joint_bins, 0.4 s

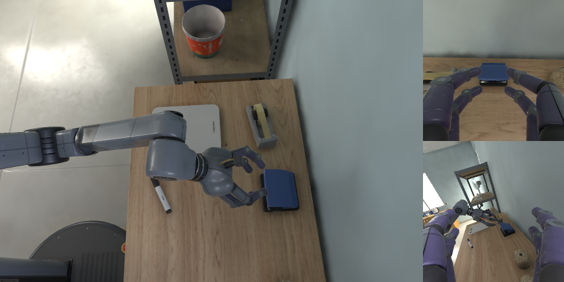R joints 29 19 5 100 100 -87 56, 691 -126 360, 17 98 -7, 95 -19 -26, 151, tips 22 -87 176, 22 87 176, -22 87 176, -22 -87 176. L joints 9 25 0 116 -160 75 -80, 706 254 155, 74 0 -68, 0 -100 -1, 48, tips 22 34 176, 22 -34 176, -22 -34 176, -22 34 176. Torso joints 667. Camera 613 35 955, -1 38 -92, 100 -4 -3

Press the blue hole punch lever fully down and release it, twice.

128 128 128 128 128 128 128 255 128 128 128 128 128 128 128 128 128 128 128 128 154 144 101 92 135 108 143 82 128 128 128 128 128 128 128 128 128 128 128 128 128
